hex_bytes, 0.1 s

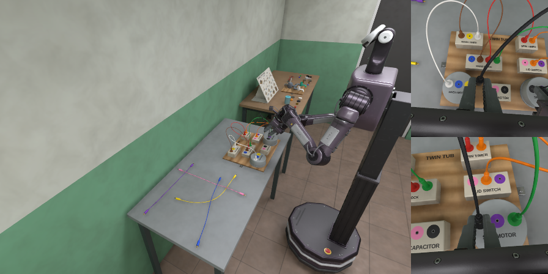R 466 988 1483, -52 79 32, 52 0 85, 11. L 381 831 1309, -50 81 29, 52 1 85, 11. Base. Camera 1095, -2 56 83, 100 4 0

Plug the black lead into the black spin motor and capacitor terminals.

7FD803803800800800FF8800800800800800800FFF800800800
